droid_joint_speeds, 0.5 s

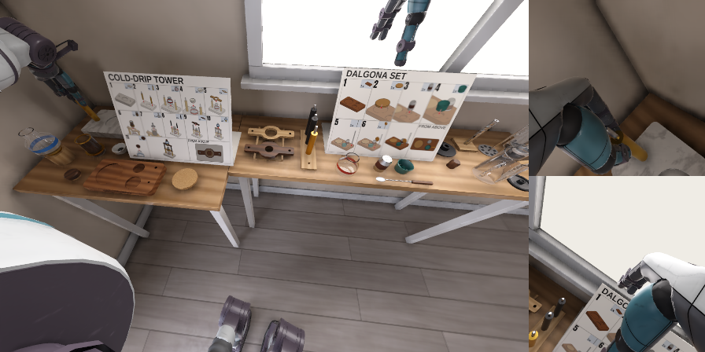R joints 117 38 -61 103 68 -88 40, 780 -78 383, -1 1 -100, 94 34 0, 119, tips 21 -14 152, 30 130 154, 6 130 155. L joints -4 91 26 73 57 -71 79, 557 964 130, -1 0 -100, -7 -100 0, 5, tips 26 -39 153, 24 -74 155, 9 -54 83. Torso joints 379. Base. Camera 219 25 556, 52 19 -83, 35 -94 0

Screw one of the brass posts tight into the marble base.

[0.00, 0.00, 0.00, 0.00, 0.00, 0.00, 0.00, 0.00, 0.000, 0.000, 0.000, 0.000, 0.000, 0.000, 0.000, 0.000, 0.000, -0.03, 0.09, -0.07, -0.03, 0.07, -0.06, 0.19, 1.00, -0.003, -0.001, 0.000, 0.002, 0.002, -0.002, 0.000, -0.002, -0.004, 0.000, 0.000, 0.000, 0.000]
